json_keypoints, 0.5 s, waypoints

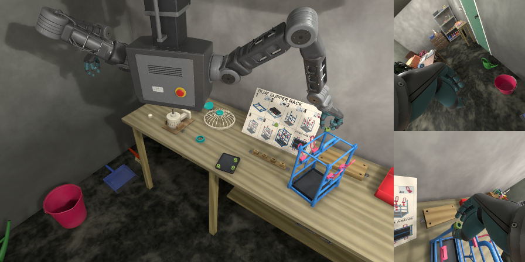R 135 -715 299, -1 0 -100, 31 -95 0, 29, tips 15 25 124, 24 69 125, 6 69 125, -10 40 66. L 113 522 453, 0 1 -100, 95 -30 -1, 26, tips 15 -26 124, 24 -68 126, 6 -67 125, -10 -40 66. Base. Camera -968 -420 1078, 74 25 -63, 29 -96 -3
{"right": {"points": [136.0, -715.1, 418.7, 127.5, -691.7, 298.8, 142.9, -738.2, 298.6], "thumb": [15.2, 25.1, 124.2], "index": [23.8, 68.8, 125.1], "middle": [6.0, 69.2, 125.4], "ring": [-9.8, 40.1, 65.7]}, "left": {"points": [113.5, 521.3, 573.1, 135.0, 515.5, 453.0, 90.7, 529.4, 453.3], "thumb": [15.0, -25.9, 124.4], "index": [24.2, -67.5, 125.6], "middle": [6.3, -67.2, 125.2], "ring": [-10.0, -40.2, 65.7]}, "base": [0.0, 0.0, 0.000]}

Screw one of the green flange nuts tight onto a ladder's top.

{"right": {"points": [135.9, -715.8, 417.2, 111.3, -711.4, 297.4, 159.1, -720.2, 297.1], "thumb": [14.9, 25.4, 124.3], "middle": [6.0, 69.2, 125.5], "ring": [-9.9, 40.7, 65.1]}, "left": {"points": [113.7, 521.4, 573.2, 135.3, 515.6, 453.0, 90.7, 529.6, 453.4], "thumb": [15.1, -25.1, 124.5], "index": [24.3, -68.4, 125.8], "middle": [6.3, -68.1, 125.5], "ring": [-10.0, -40.6, 65.4]}}
